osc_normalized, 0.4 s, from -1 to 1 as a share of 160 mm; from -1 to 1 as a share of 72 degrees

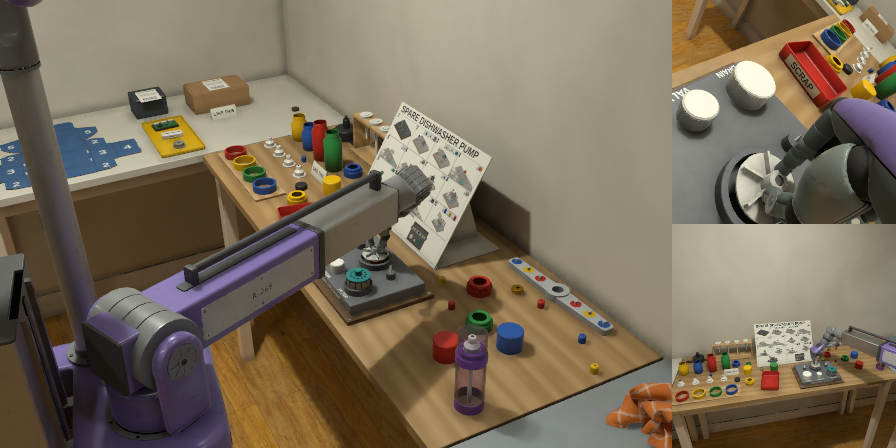R 584 480 925, 0 0 -100, -32 95 0, 0, tips 15 37 122, 16 63 122, 7 33 70, -8 29 64, -17 31 57. Base. Camera 101 -940 1856, 23 84 -50, 96 -29 -5

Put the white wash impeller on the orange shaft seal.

[0.001, 0.000, -0.059, 0.000, 0.000, 0.000, 1.00, 0.000, 0.000, 0.000, 0.000, 0.000, 0.000, 0.000, 0.000, 0.000, 0.000, 0.000, 0.000, 0.000, 0.000, 0.000, 0.000, 0.000, 0.000]
